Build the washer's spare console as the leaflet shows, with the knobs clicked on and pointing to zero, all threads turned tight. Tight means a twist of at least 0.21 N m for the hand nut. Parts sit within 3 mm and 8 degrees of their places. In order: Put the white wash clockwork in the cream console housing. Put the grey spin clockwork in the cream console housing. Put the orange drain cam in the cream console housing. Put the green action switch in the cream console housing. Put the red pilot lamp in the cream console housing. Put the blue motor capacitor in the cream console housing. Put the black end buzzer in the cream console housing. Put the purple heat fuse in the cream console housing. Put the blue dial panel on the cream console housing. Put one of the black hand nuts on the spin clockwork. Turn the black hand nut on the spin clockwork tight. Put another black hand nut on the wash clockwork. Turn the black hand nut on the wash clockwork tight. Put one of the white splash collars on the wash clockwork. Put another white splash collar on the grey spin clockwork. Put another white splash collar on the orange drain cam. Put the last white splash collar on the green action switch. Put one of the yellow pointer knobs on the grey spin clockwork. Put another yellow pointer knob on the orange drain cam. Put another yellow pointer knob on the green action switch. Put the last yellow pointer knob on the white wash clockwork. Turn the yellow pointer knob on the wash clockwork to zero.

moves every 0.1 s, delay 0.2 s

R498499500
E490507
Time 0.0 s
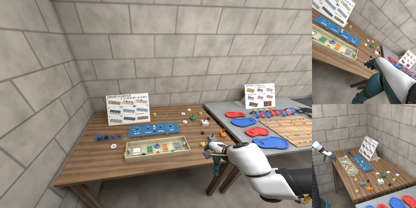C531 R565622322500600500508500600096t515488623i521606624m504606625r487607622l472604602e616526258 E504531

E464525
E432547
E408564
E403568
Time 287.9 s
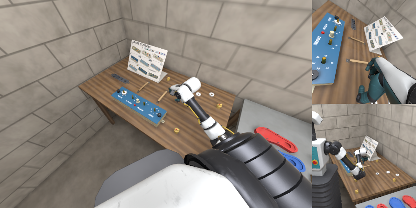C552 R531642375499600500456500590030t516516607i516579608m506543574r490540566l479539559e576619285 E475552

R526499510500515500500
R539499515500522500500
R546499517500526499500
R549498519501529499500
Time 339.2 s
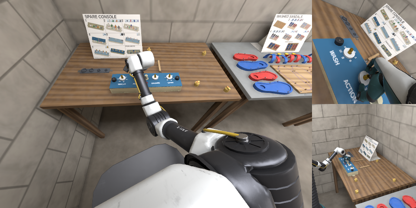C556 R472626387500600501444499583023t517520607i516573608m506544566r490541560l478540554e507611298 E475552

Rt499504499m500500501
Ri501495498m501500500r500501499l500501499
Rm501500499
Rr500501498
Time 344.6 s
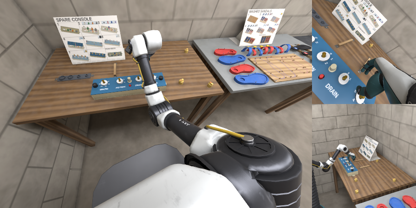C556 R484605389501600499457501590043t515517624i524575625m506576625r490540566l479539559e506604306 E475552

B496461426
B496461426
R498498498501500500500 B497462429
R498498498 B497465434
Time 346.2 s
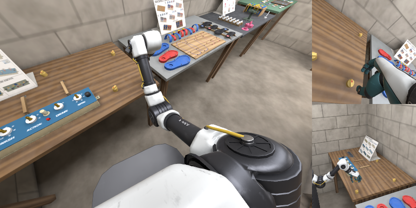C556 R483605389500600500457500590044t515517624i524576625m506577625r490540566l479539559e509604306 E475552

R499510498
R499521498
R499526498
R498522498
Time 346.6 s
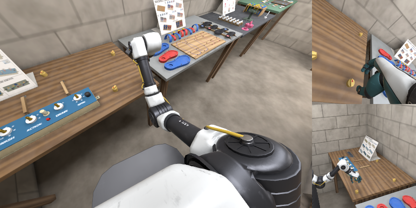C556 R483608389500600500457500590044t515517624i524576625m506577625r490540566l479539559e509605306 E475552

R498514498
hold
hold
hold
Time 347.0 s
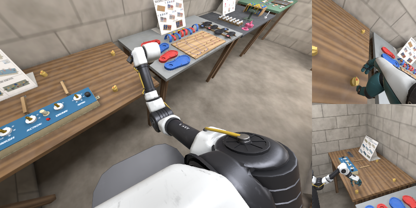C556 R483616388500600500457500590044t515517624i524576625m506577625r490540566l479539559e510609302 E475552

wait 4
R501510501
R503522504501501500500
R503531503
R501531501t500505500i500495500m500495500
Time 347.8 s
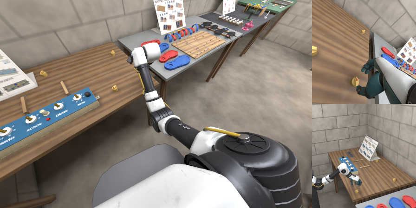C556 R483618389500600500457500590044t515517624i524576625m506577625r490540566l479539559e511610302 E475552

R500526499
R499519499t500505500i500495500
R499510499t500504500i500495500m500495500
Rt500504500i500495500
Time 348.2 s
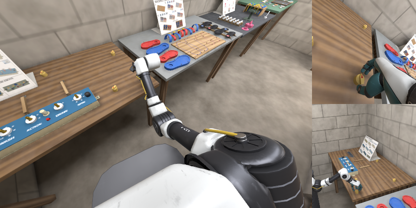C556 R484631390500600500458500591036t515521624i524572625m506573625r490540566l479539559e514614298 E475552

Rt500504500i500495500m500495500
Rt500499500i500500499m500495500
Rt500505499i500497499m500498499
Rt501517496i499492498m500495498r500500498l500500498
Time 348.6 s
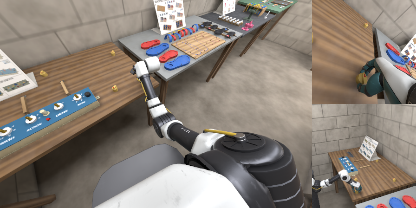C556 R484634390500600501458500591030t515524625i524568626m506569625r490540566l479539559e514614297 E475552

Rt502527492i498488497m500491496r500500497
Rt502521494i498490498m500492497r500500497l501500497
Rt502521494i499489497m500491497r500500497
R500493499i499488497m499490497r500500497l501501497
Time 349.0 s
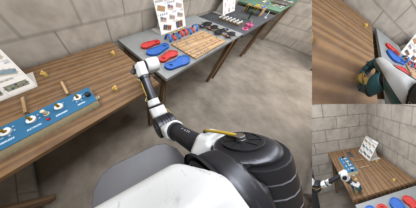C556 R484634390500600501458500591026t515526624i524567625m506567625r490540564l479539558e514614297 E475552

R500482499t502522493m499490496r500500497
R500470499m499489496r500500497l500500498
R500461498t503523493r500501497l500500498
R500454498i498487496m500489496l500500498
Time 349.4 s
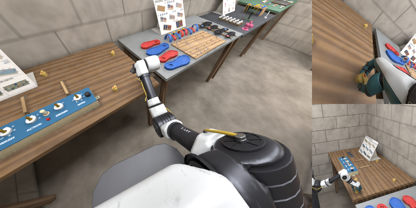C556 R484631390500600501458500591026t515526624i524567625m506567625r490540561l479540555e514614298 E475552

R500448499500501500500t503524492r500501498l500501498
R501453499499507500500
R503466498499515500500t503525492r499501499l500501499
R505479498500521500500i498486496m500488496r499501499l500501499
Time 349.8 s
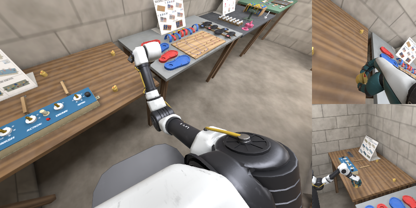C556 R484613390500600501459499591026t515526624i524567625m506567625r490541558l479540552e511608304 E475552

R507486498500526500500t503527491m500487495
R508490498500528500500i497485496r500501499
R508493497500528500500
R507496497500527500500t503528490i497485495
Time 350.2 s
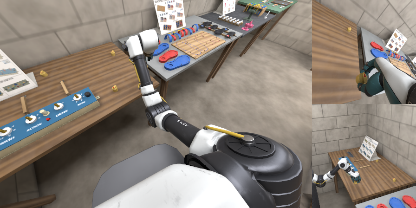C556 R486603390500600500480500598026t515526624i525566625m506567625r490542557l478541551e505603305 E475552

R507497498500526500500
R506498498500522499500
R504498498500518499500
R503498498500513500500
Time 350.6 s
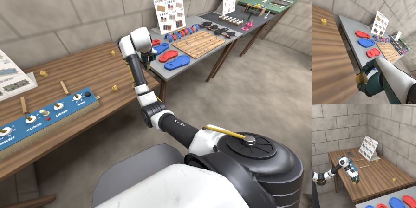C556 R490601389499600500526500597026t515526624i523566625m506567625r490543556l478541551e501601304 E475552

R501498498500506500500
hold
hold
hold
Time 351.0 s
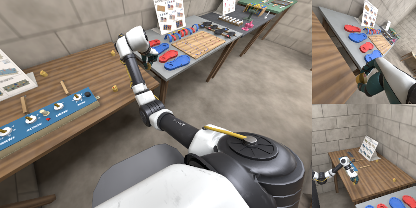C556 R491601389499600500543500590025t515526624i523566625m506567625r490543556l478541551e500599305 E475552

B500500503
B500502512
B499504525
B498506539
B498507550
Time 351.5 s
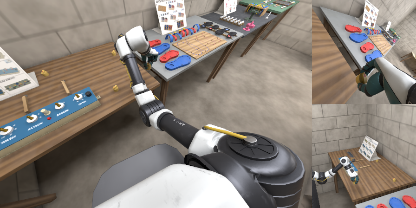C556 R491601389499600500543500590025t515526624i523566625m506567625r490543556l478541551e499599305 E475552

B498509559
B498510567
B498511573
B497511574
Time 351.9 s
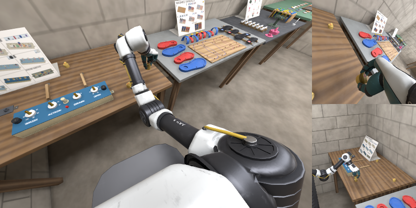C556 R491601389499600500543500590025t515526624i523566625m506567625r490543556l478541551e499599304 E475552

R500498499 B497511573
B497510571
B498510566
B498509557
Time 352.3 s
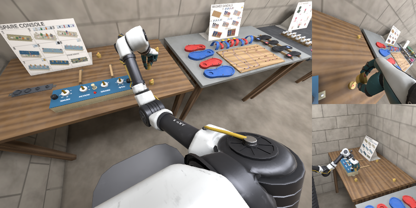C556 R491601389500600500543500590025t515526624i523566625m506567625r490543556l478541551e500599304 E475552

B498507549
B499505537
B499503523
B500502511
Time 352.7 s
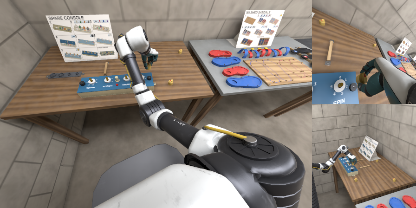C556 R491601389500600500543500590025t515526624i523566625m506567625r490543556l478541551e500599305 E475552

hold
hold
hold
hold
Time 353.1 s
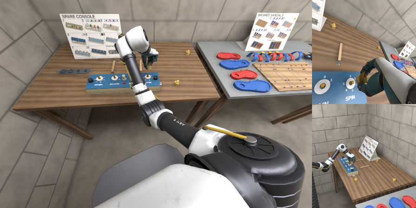C556 R491601389500600500543500590025t515526624i523566625m506567625r490543556l478541551e500599305 E475552

hold
R498498497
R497498496
hold
hold
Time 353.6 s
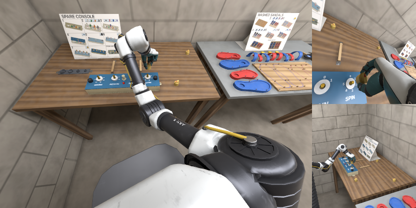C556 R491601389500600500543500590025t515526624i523566625m506567625r490543556l478541551e500599305 E475552

hold
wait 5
R498509499500503499500
R496520499500506499500
R497524499500505500500
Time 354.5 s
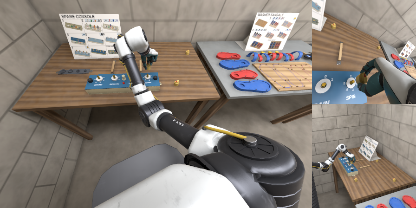C556 R491601389500600500544500590025t515526624i523566625m506567625r490543556l478541551e499599304 E475552

R499519499
R500513499t503527491
R500508499
R499506499
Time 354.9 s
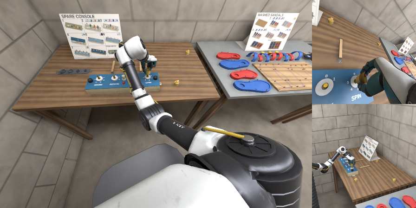C556 R490611389500600500548500587025t515526624i523566625m506567625r490543556l478541551e500602302 E475552

R499506499
R499507499
R500508498
R500505498
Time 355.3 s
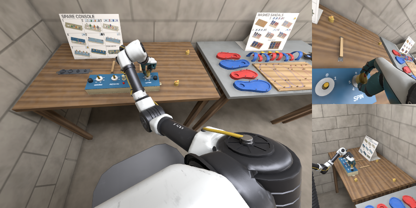C556 R490615389500600500548500587026t515526624i523566625m506567625r490543556l478541551e500604300 E475552

hold
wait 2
R500500499
R500502499
R500504499
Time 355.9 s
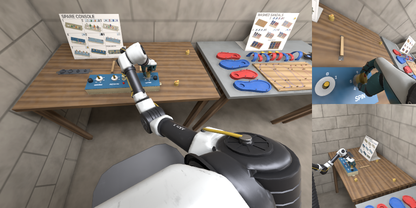C556 R490617389500600500548500588025t515526624i523566625m506567625r490543556l478541551e501605299 E475552

R499505499
R499507499
R500509498
R500511498
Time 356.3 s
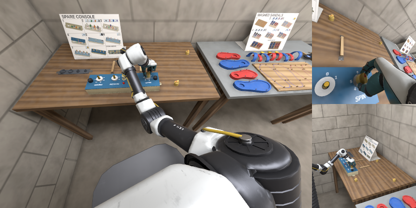C556 R490618389500600501548499587025t515526624i523566625m506567625r490543556l478541551e501605300 E475552

R499513498
R499499499500500500500t503529490i499487496
R499497499499500500500
hold
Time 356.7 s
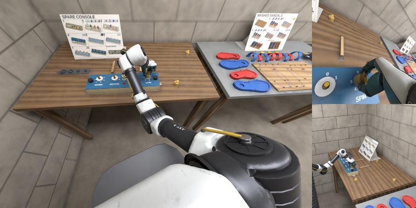C556 R490618390500600502549499587025t515525624i523565625m506566624r490543556l478541551e501606300 E475552

R500499498
hold
hold
R499498498t503524492i498488497m500489496
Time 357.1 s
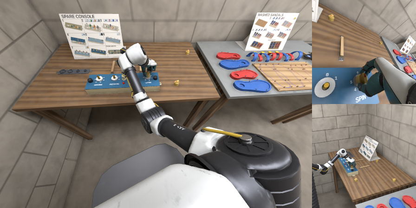C556 R490618389500600501549500587025t515526624i524566625m506567625r490543556l478541551e501605299 E475552

R499497498t501510498i499495499m500495499
Rt500499500i500501500m500501500
Rt500497500i500503500m500503500
Rt500496500i500504500m500505500
Rt500495500i500506500m500506500r500500503l500500502
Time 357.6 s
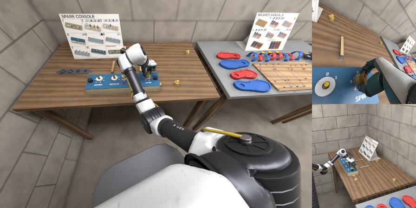C556 R490618389500600501549500587029t515524625i524567625m506568625r490543556l478541551e501605299 E475552

Rt500496500m500504500r500499504l500499503
Rt500499500i499503500r500498507l501498506
Rl500499504
R500490499t500498500i499503500m500502500r500500503l500500503
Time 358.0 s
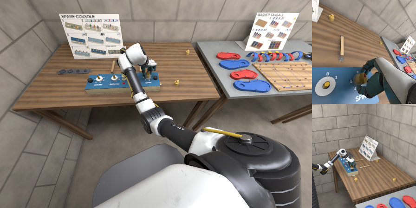C556 R490617389500600501549500587039t515519624i524573625m507574625r490542559l478541553e501605299 E475552

R501476498500498499500r500500502l500500502
R506468498500492499500i500502500r500500502
R514471497500484500500
R522480497499477500500r500500502l500500501
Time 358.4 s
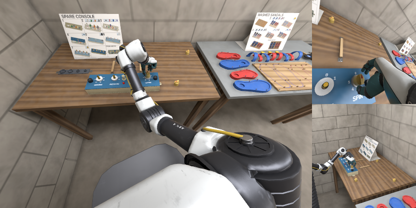C556 R490612389500600500546499589043t515518624i523576625m507576625r490541564l478540558e500604300 E475552

R527489498499472500500
R528495498500470500500
R529498498500469500500
R528498497500469500500l501499501
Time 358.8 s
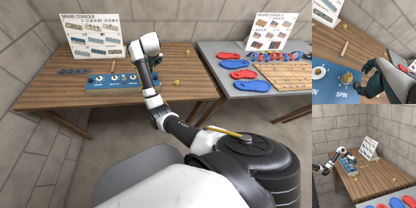C556 R500605388500600500513500599044t515517624i523576625m507576625r490541566l478540559e508606304 E475552

R528498497500470500500
R528497498500470501500
R528498498499469501500
R528498498499469501500
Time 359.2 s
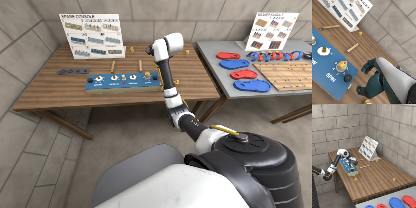C556 R511605388501600500469500595044t515517624i523576625m507576625r490541566l479539560e530610308 E475552

R528498498500470501500
R528498498500470501500
R529498498499470501500
R528498499499471501500
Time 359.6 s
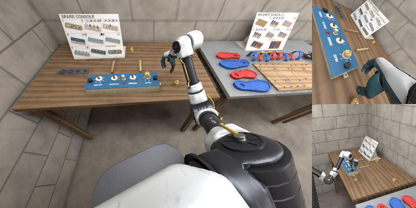C556 R522605387501600500435501576044t515517624i523576625m507576625r490541566l479539560e557606311 E475552

R527500499500472501500
R525504499500473501500
R521511498500477500500
R515518498500484500500
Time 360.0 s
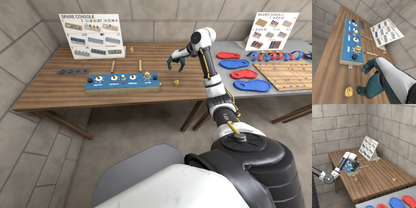C556 R535605387501600500407501537044t515517624i523576625m507576625r490541566l479539560e573596313 E475552

R509525498500491500500
R504522498500496500500
R500510498
hold
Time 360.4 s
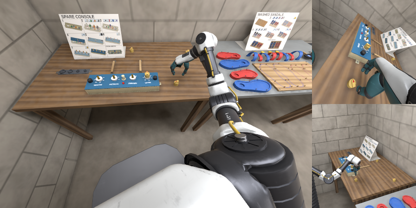C556 R540614387500600500401500517044t515517624i523576625m507576625r490541566l479539560e575594313 E475552

hold
hold
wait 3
R500511499
R501523500
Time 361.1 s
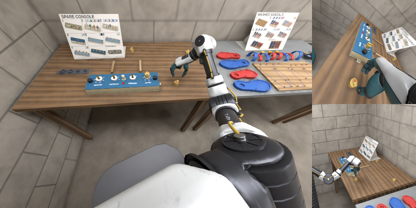C556 R540616387500600500401500516044t515517624i523576625m507576625r490541566l479539560e575595312 E475552

R501531499
R501530499t500505500i500495500m500495500
R500526499
R500520499t500505500i500495500m500495500
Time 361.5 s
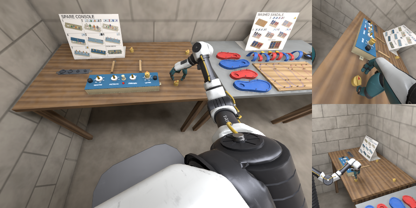C556 R541626387500600499401500516044t515517624i523576625m507576625r490541566l479539560e575597310 E475552

R499510498t500505500i500495500m500495500
R499502498t500504500i500495500m500495500
Rt500504500i500495500m500495500
Rt500501500i500499500m500499500
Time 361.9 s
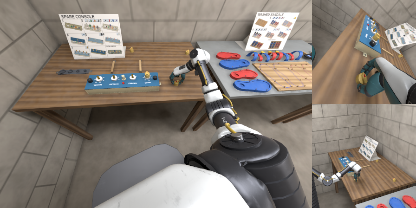C556 R541634387500600500401500516030t515523625i523569625m507569625r490541566l479539560e573600309 E475552

Rt501512497i500496499m500496498r500500498l500500499
Rt502523493i499491497m499491496r500500497l500500497
Rt503529490i498487496m499487495l501500497
Ri498486496m499487495r500500497
Ri498485496m500486495r500500497l501501497
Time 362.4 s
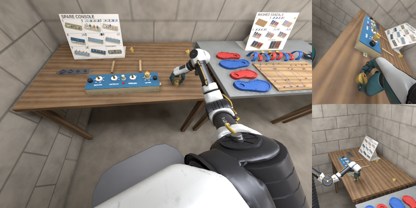C556 R541634387500600500401500516026t515526624i524567625m506568625r490541565l479539558e573600309 E475552

R500492499r500500497
R500482499r500500497l500500498
R499469499r500500497l500500498
R499460499
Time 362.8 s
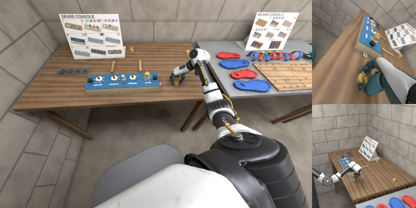C556 R541633387500600500401500516025t515527624i524567625m506567625r490540561l479540555e574600309 E475552

R500453498r500501497l500501498
R500448498
R500451498
R499459499r499501499l500501499
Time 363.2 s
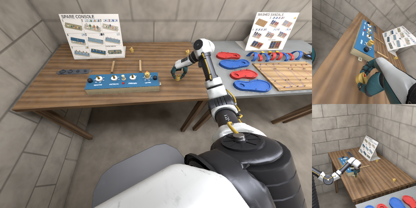C556 R541618387500600500401500516025t515527624i524567625m506567625r490541558l479540553e575595312 E475552

R499472499
hold
R500496498r500501499l500501500
R500498498
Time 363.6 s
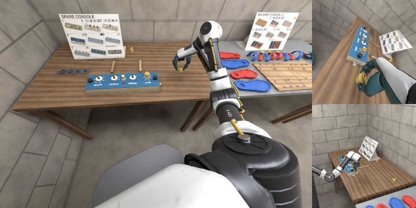C556 R541602387500600500401500516025t515527624i524567625m506567625r490542556l478541551e575589316 E475552

hold
hold
hold
B499500505
B497501519
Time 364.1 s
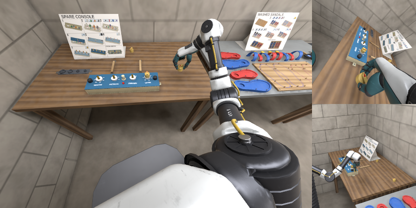C556 R541601387500600500401500516025t515527624i524567625m506567625r490543556l478542551e575589316 E475552

B495503537
B493504549
B493503552
B494503544
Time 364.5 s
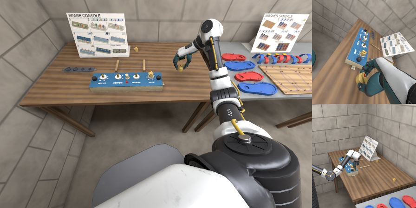C556 R541601387500600500401500516025t515527624i524567625m506567625r490543556l478542551e574589316 E475552

B496502529
hold
hold
hold
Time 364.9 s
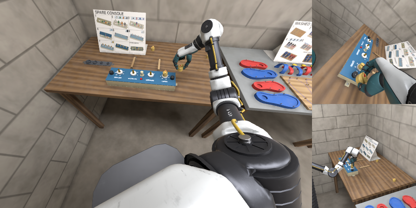C556 R541601387501600500401501516025t515527624i524567625m506567625r490543556l478542551e575589317 E475552

hold
hold
R493498499500509500500
R487498501500518500500
